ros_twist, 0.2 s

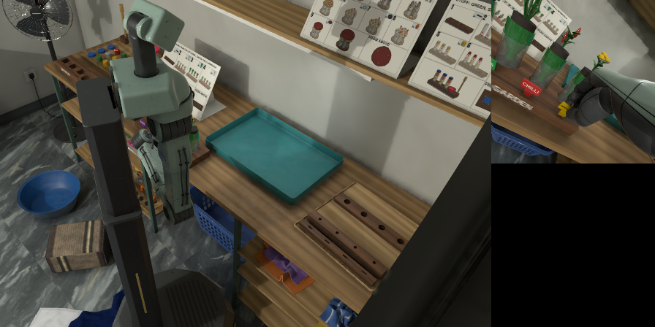R 192 419 85, 32 12 -94, 87 37 34, 0, tips 19 46 148, 31 64 150, 8 65 150, -13 52 67. Base. Camera -116 -1086 1400, 28 68 -68, 93 -36 3

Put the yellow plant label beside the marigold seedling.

twist: {linear: {x: 0.007, y: 0.003, z: -0.031}, angular: {x: 0.00, y: 0.00, z: 0.00}}
gripper: {position: 0.000}
thumb: {thumb_x: 0.000, thumb_y: 0.000, thumb_z: 0.000}
index: {index_x: 0.000, index_y: 0.000, index_z: 0.000}
middle: {middle_x: 0.000, middle_y: 0.000, middle_z: 0.000}
ring: {ring_x: 0.000, ring_y: 0.000, ring_z: 0.000}
cmd_vel: {linear: {x: 0.000, y: 0.000}, angular: {z: 0.00}}
